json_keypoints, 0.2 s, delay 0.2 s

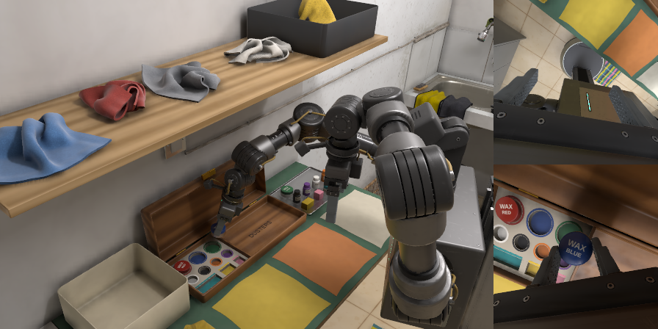R 666 -88 96, 33 8 -94, 23 -97 0, 48. L 275 157 455, 0 0 -100, 1 -100 0, 110. Base. Camera 188 1018 1060, 28 -81 -52, -94 -33 0
{"right": {"points": [627.0, -97.2, 209.4, 658.6, -54.8, 96.5, 674.0, -121.1, 96.4]}, "left": {"points": [275.1, 157.0, 575.3, 275.3, 91.7, 455.5, 274.7, 221.7, 455.1]}, "base": [0.0, 0.0, 0.000]}

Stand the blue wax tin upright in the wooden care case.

{"right": {"points": [658.7, -31.6, 206.8, 691.3, 8.2, 94.0, 705.4, -52.5, 93.8]}, "left": {"points": [274.9, 157.1, 575.4, 275.1, 91.7, 455.6, 274.4, 221.7, 455.2]}}
